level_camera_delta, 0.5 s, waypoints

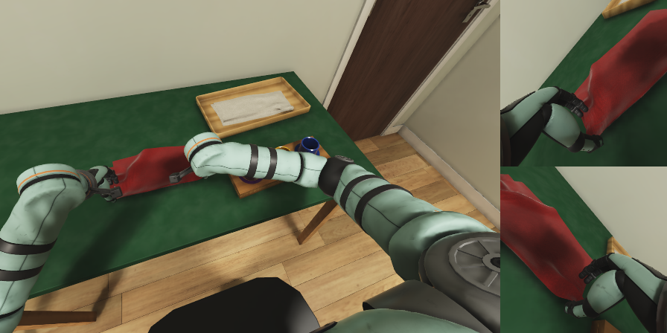R -112 498 346, 0 100 1, -33 -1 95, 44, tips 13 12 105, 18 68 106, 4 68 105. L -339 497 266, -1 100 1, 33 1 -94, 44, tips 13 -11 104, 18 -68 106, 3 -68 106. Base. Camera 531, 4 81 58, 100 -5 0

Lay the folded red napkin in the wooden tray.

R498522500500500501501t500500500i500500500 L502523501501500500501t500500501i500500500 B500500500
